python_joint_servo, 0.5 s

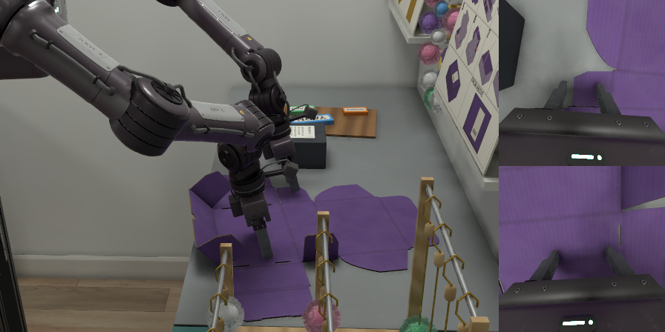R joints 52 18 -89 71 -55 -37 126, 485 -50 16, 21 1 -98, 6 -100 0, 80. L joints 66 29 -107 64 -40 -12 128, 574 182 24, 26 -7 -96, 6 -99 9, 50. Torso joints 849. Base. Camera 386 -1223 767, 6 89 -44, 100 -7 -2
right.servo_j([0.913, 0.322, -1.547, 1.232, -0.952, -0.644, 2.193])
right.gripper.move(0.080)
left.servo_j([1.156, 0.509, -1.868, 1.123, -0.699, -0.214, 2.229])
left.gripper.move(0.050)
torso.move(0.849)
base.move(0.000, 0.000, 0.000)

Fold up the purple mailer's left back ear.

right.servo_j([0.905, 0.313, -1.560, 1.205, -0.923, -0.639, 2.175])
left.servo_j([1.139, 0.470, -1.863, 1.084, -0.698, -0.223, 2.235])
